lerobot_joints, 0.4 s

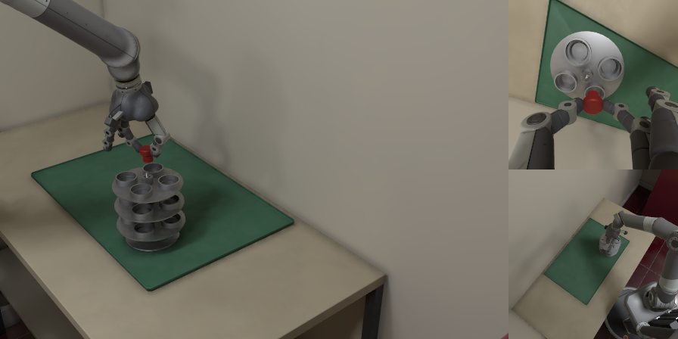R joints 29 26 37 109 -22 49 -144, 602 55 255, 13 16 -98, -79 62 0, 29, tips 0 -28 175, 30 99 175, 0 24 178, -30 100 175. Torso joints 841. Base. Camera 653 -1401 999, 13 86 -49, 99 -15 0
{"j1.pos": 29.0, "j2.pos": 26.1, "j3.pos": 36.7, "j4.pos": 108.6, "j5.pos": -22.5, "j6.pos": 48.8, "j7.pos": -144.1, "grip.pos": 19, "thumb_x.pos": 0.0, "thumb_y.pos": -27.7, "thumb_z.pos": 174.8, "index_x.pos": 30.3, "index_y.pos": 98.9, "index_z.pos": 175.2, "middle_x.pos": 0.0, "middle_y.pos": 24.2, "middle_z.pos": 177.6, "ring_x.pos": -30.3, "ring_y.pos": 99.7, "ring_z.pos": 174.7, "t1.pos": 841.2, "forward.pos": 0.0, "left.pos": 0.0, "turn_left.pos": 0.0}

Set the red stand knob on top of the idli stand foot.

{"j1.pos": 32.8, "j2.pos": 26.5, "j3.pos": 36.8, "j4.pos": 109.5, "j5.pos": -21.9, "j6.pos": 48.1, "j7.pos": -148.3, "grip.pos": 9, "thumb_x.pos": 0.0, "thumb_y.pos": 1.6, "thumb_z.pos": 163.1, "index_x.pos": 30.3, "index_y.pos": 98.7, "index_z.pos": 175.3, "middle_x.pos": 0.0, "middle_y.pos": -18.9, "middle_z.pos": 154.6, "ring_x.pos": -30.3, "ring_y.pos": 99.4, "ring_z.pos": 174.8, "t1.pos": 841.3, "forward.pos": 0.0, "left.pos": 0.0, "turn_left.pos": 0.0}
